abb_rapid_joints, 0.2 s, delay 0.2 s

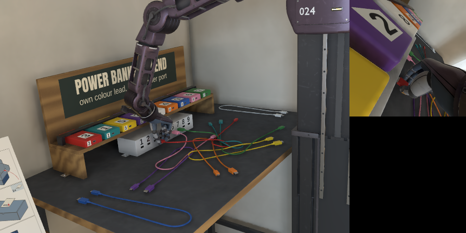R joints 27 76 -108 62 -69 53 -17, 52 -553 874, -4 0 -100, -99 10 4, 11, tips 13 27 105, 19 50 105, 5 50 105, -8 36 47, -18 35 42. Torso joints 873. Base. Camera 996 246 1322, -76 -59 -29, -59 80 -9
MoveAbsJ [26.9,76.2,-107.6,62.1,-69.3,52.6,-16.8], vmax, fine, tool0;
g_MoveTo 10.5;
Set_thumb [13.0,27.1,104.7];
Set_index [19.5,50.3,105.4];
Set_middle [4.5,50.1,105.4];
Set_ring [-8.2,35.6,46.9];
Set_little [-18.4,34.8,42.4];
Set_torso [872.6];
Set_base [0.0,0.0,0.0];

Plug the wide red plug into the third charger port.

MoveAbsJ [26.0,75.0,-107.0,58.1,-67.1,53.5,-20.1], vmax, fine, tool0;
g_MoveTo 0.0;
Set_thumb [15.5,50.7,95.1];
Set_index [17.8,38.8,101.2];
Set_middle [4.3,39.9,100.3];
Set_ring [-8.3,35.3,47.1];
Set_little [-18.1,34.8,42.3];
Set_base [-0.1,0.0,0.0];
